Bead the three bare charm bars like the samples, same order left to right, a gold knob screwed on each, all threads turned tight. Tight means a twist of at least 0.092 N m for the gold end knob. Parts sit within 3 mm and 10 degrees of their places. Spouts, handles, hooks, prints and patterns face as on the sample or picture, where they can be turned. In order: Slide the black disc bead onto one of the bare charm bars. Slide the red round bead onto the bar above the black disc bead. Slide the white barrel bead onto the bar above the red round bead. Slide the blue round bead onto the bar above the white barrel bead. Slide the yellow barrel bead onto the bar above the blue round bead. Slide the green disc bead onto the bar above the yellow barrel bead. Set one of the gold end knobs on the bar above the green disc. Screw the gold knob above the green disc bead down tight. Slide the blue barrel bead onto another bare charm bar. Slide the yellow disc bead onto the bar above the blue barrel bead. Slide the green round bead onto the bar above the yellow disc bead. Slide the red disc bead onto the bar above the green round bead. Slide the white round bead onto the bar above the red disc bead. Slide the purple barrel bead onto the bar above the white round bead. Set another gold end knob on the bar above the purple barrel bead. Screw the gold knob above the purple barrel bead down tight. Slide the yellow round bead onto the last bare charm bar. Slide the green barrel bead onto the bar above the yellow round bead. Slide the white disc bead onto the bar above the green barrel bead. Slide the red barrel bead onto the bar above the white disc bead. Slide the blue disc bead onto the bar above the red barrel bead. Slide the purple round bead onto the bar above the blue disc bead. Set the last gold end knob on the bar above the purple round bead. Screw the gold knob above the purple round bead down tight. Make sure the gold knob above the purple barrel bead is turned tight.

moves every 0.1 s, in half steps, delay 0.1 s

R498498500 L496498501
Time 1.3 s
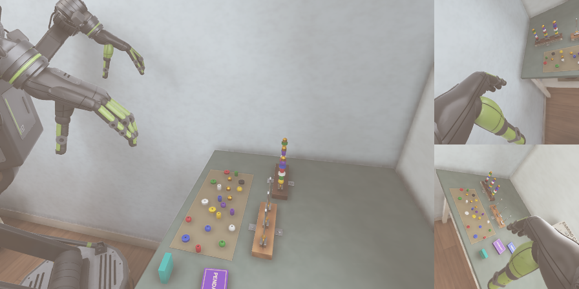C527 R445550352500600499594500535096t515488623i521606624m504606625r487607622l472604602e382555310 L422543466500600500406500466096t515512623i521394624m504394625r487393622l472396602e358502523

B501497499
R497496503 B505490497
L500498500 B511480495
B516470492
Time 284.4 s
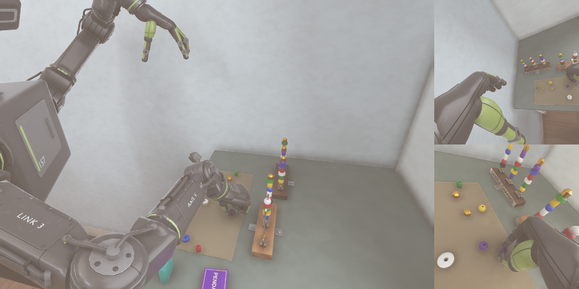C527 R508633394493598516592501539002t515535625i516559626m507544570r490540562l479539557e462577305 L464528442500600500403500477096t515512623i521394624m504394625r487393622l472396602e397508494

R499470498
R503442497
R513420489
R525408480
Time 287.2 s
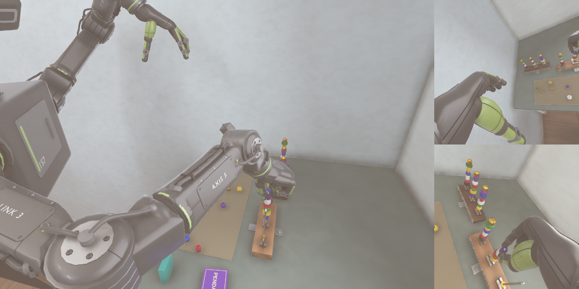C527 R531605378494598516592499539003t515534625i516560626m507544569r490540562l478540556e464564301 L464528442500600500403500477096t515512623i521394624m504394625r487393622l472396602e397508494

Rt500495500i499505500
Ri499505500m500500502r500500502l500500501
Rt500498500i499502500l500500502
Ri500500499m500500502
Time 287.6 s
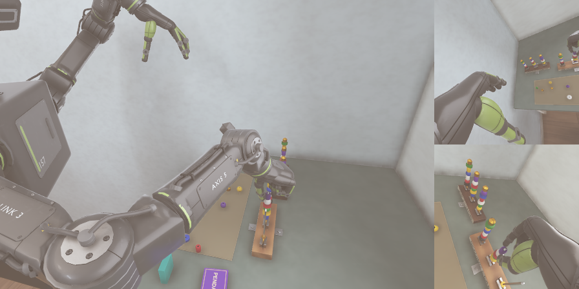C527 R531605378494598516592499539010t515529625i515564626m507544571r490540563l478540557e464564301 L464528442500600500403500477096t515512623i521394624m504394625r487393622l472396602e397508494

Rm499500502r500500502
Rm499500502r500500502l501500501
Rm500500502
Rr500500501
Rm500500501l500499501
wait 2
R496472501
R492448512
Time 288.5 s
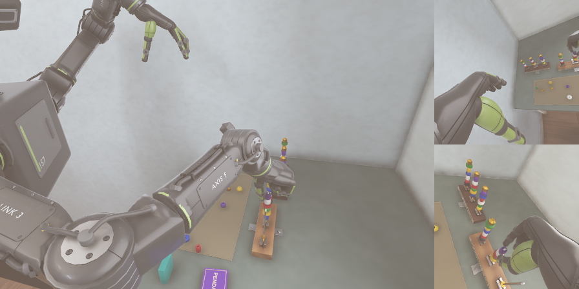C527 R531604378494598516592499539009t515529625i515564625m506543574r490540566l478539559e464564301 L464528442500600500403500477096t515512623i521394624m504394625r487393622l472396602e397508494

R475454541497498499500e510474520
R460478571495500498500e517478540
R453500584492500497500
R451518587492500497500
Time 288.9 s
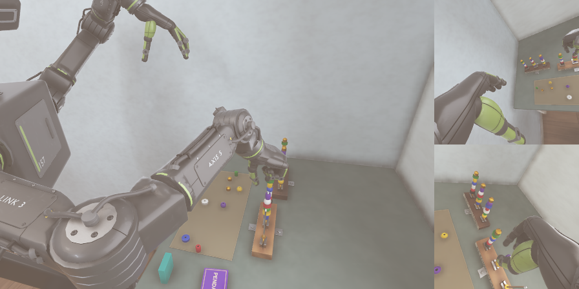C527 R525597389495599514592499540009t515529625i515564625m506543574r490540566l478539559e467560308 L464528441500600500403500477096t515512623i521394624m504394625r487393622l472396602e397508493

R453528584490500497500
R454536582490500497500
R457542578492500497500
R457550574492500497500e506516573
